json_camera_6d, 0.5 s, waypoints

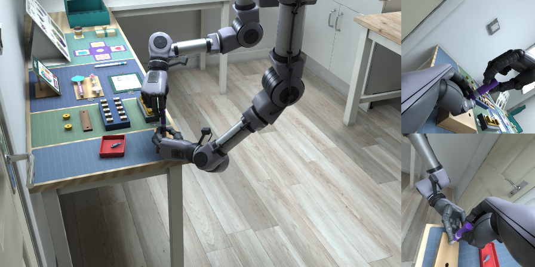R -125 -64 1457, 5 89 45, -17 45 -87, 5, tips 14 36 124, 22 60 126, 5 51 124, -12 43 56, -28 40 51. L -122 -10 1482, -34 -50 79, 94 -18 29, 10, tips 14 -33 124, 21 -57 125, 5 -57 125, -12 -43 56, -28 -40 51. Base. Camera 854, 1 -85 -53
{"right": {"position": [-0.125, -0.064, 1.457], "rotation": [0.983, 0.033, -0.179, -0.175, 0.455, -0.873], "gripper": 0.005, "thumb": [0.014, 0.036, 0.124], "index": [0.022, 0.060, 0.126], "middle": [0.005, 0.051, 0.124], "ring": [-0.012, 0.043, 0.056], "little": [-0.028, 0.040, 0.051]}, "left": {"position": [-0.122, -0.010, 1.482], "rotation": [0.006, -0.846, -0.533, 0.941, -0.176, 0.290], "gripper": 0.010, "thumb": [0.014, -0.033, 0.124], "index": [0.021, -0.057, 0.125], "middle": [0.005, -0.057, 0.125], "ring": [-0.012, -0.043, 0.056], "little": [-0.028, -0.040, 0.051]}, "base": [0.000, 0.000, 0.000]}

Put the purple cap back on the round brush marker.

{"right": {"position": [-0.124, -0.060, 1.462], "rotation": [0.983, 0.035, -0.179, -0.175, 0.462, -0.870], "gripper": 0.008, "thumb": [0.014, 0.035, 0.124], "index": [0.022, 0.063, 0.126], "middle": [0.005, 0.052, 0.124], "ring": [-0.012, 0.042, 0.056], "little": [-0.027, 0.040, 0.051]}, "left": {"position": [-0.121, -0.010, 1.483], "rotation": [0.006, -0.847, -0.531, 0.941, -0.175, 0.290], "gripper": 0.012, "thumb": [0.014, -0.031, 0.124], "index": [0.021, -0.058, 0.125], "middle": [0.005, -0.058, 0.125], "ring": [-0.012, -0.042, 0.056], "little": [-0.027, -0.040, 0.051]}, "base": [0.000, 0.000, 0.000]}
